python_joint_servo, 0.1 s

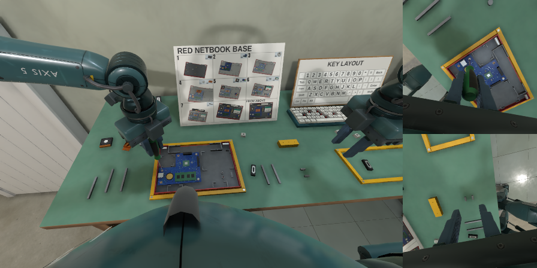R joints 83 91 -75 124 -86 96 -57, 325 -393 975, 0 0 -100, -100 0 0, 34. L joints 112 32 -112 117 -77 74 123, 378 98 954, 0 1 -100, 68 -73 0, 22. Torso joints 372. Base. Head -5 48. Camera 108 -7 1298, 67 -6 -74, -9 -100 0
right.servo_j([1.441, 1.592, -1.314, 2.166, -1.499, 1.671, -0.997])
right.gripper.move(0.034)
left.servo_j([1.957, 0.558, -1.948, 2.042, -1.352, 1.288, 2.139])
left.gripper.move(0.022)
torso.move(0.372)
base.move(0.000, 0.000, 0.000)
head.move(-0.085, 0.837)

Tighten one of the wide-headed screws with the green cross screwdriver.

right.servo_j([1.443, 1.590, -1.311, 2.165, -1.496, 1.676, -0.996])
left.servo_j([1.935, 0.569, -1.924, 2.049, -1.369, 1.303, 1.615])
left.gripper.move(0.000)
torso.move(0.371)
